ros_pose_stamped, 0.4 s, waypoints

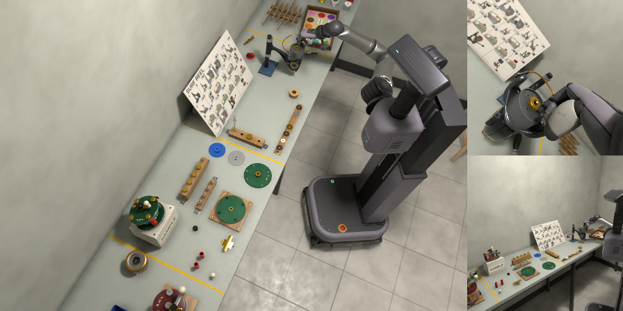R 321 -532 206, 21 -12 -97, 85 -47 24, 0, tips 18 37 67, 14 46 106, 5 36 63, -8 34 56. Base. Camera 724 806 1515, -3 -50 -87, -100 6 0
pose: {position: {x: 0.3208, y: -0.5324, z: 0.2062}, orientation: {x: 0.856, y: 0.502, z: 0.063, w: 0.104}}
gripper: {position: 0.0000}
thumb: {thumb_x: 0.0178, thumb_y: 0.0370, thumb_z: 0.0674}
index: {index_x: 0.0135, index_y: 0.0456, index_z: 0.1062}
middle: {middle_x: 0.0049, middle_y: 0.0362, middle_z: 0.0626}
ring: {ring_x: -0.0083, ring_y: 0.0338, ring_z: 0.0557}
base: {forward: 0.0000, left: 0.0000, turn_left: 0.000}

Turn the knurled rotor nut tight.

pose: {position: {x: 0.3191, y: -0.5165, z: 0.2062}, orientation: {x: 0.856, y: 0.502, z: 0.062, w: 0.107}}
thumb: {thumb_x: 0.0177, thumb_y: 0.0371, thumb_z: 0.0672}
index: {index_x: 0.0156, index_y: 0.0339, index_z: 0.1021}
middle: {middle_x: 0.0049, middle_y: 0.0359, middle_z: 0.0627}
ring: {ring_x: -0.0082, ring_y: 0.0338, ring_z: 0.0563}
base: {forward: 0.0001, left: 0.0001, turn_left: 0.000}
